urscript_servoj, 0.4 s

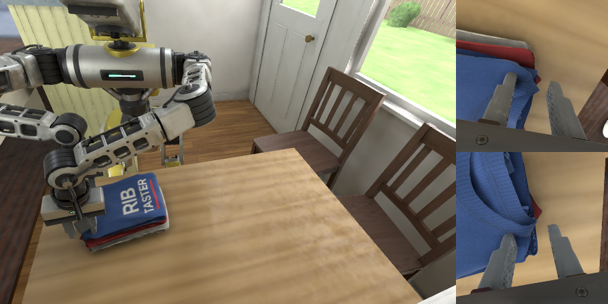R joints 98 33 -106 123 -95 83 -104, 344 -112 850, 7 -11 -99, 24 -96 12, 36. L joints 97 -1 -107 71 105 -69 -97, 464 -83 850, 0 -12 -99, 25 -96 12, 34. Torso joints 342. Base. Camera 833 164 1395, -75 19 -64, 17 98 9
servoj([1.7064, 0.5755, -1.8569, 2.1551, -1.6604, 1.4434, -1.8096]) # right
rq_move(172) # right
servoj([1.6853, -0.0175, -1.8759, 1.2321, 1.8363, -1.2075, -1.6995]) # left
rq_move(175) # left
set_torso([0.342])
set_base([0.000, 0.000, 0.0000])

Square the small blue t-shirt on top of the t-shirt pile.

servoj([1.7225, 0.5826, -1.8399, 2.1616, -1.6363, 1.4556, -1.8145]) # right
rq_move(173) # right
servoj([1.6995, -0.0130, -1.8619, 1.2375, 1.8428, -1.2243, -1.6976]) # left
set_base([0.000, 0.000, -0.0001])
